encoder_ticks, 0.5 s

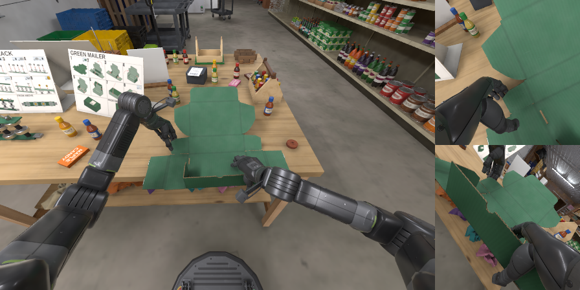R joints 37 44 -61 129 17 -68 49, 405 -88 845, 17 8 -98, 89 42 19, 96, tips 15 -8 123, 21 106 124, 4 106 125, -13 107 122, -28 104 102. L joints 48 24 -25 86 42 -99 36, 539 186 888, -34 -28 -90, -93 -6 37, 60, tips 15 -9 124, 21 -84 125, 4 -85 125, -12 -85 122, -27 -87 109. Torso joints 291. Base. Head 0 46. Camera 92 0 1379, 67 0 -75, 0 -100 0
2468,2546,1355,3510,2246,1277,2600,96,15,-8,123,21,106,124,4,106,125,-13,107,122,-28,104,102,2589,2316,1767,3022,2528,927,2456,60,15,-9,124,21,-84,125,4,-85,125,-12,-85,122,-27,-87,109,291,0,0,2048,2048,2570

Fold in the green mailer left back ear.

2474,2543,1350,3500,2270,1266,2594,84,16,-7,123,21,106,124,5,92,127,-13,107,122,-28,104,102,2498,2342,1801,3240,2512,923,2543,60,15,-10,124,21,-85,126,4,-84,126,-12,-85,122,-27,-87,109,291,0,0,2048,2048,2570
